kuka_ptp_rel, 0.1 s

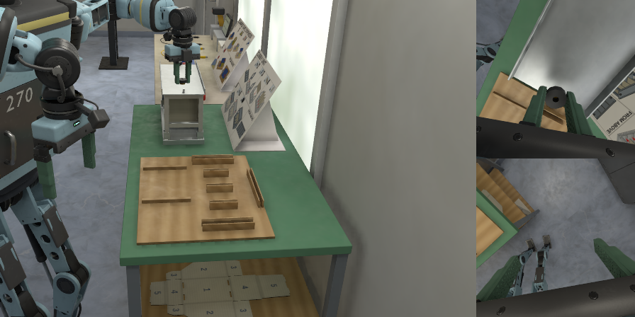R joints -21 135 30 107 124 -71 36, 425 -323 328, 0 0 -100, 0 -100 0, 110. L joints 84 104 -73 119 94 -89 152, 270 531 239, 0 0 -100, 68 73 0, 28. Torso joints 504. Base. Camera 930 -980 772, -25 86 -45, 95 31 5

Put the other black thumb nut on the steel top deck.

L: PTP_REL {A1 -0.14, A2 -0.45, A3 -0.06, A4 -0.05, A5 -0.19, A6 0.14, A7 0.38}
L: GRIP(17.8)
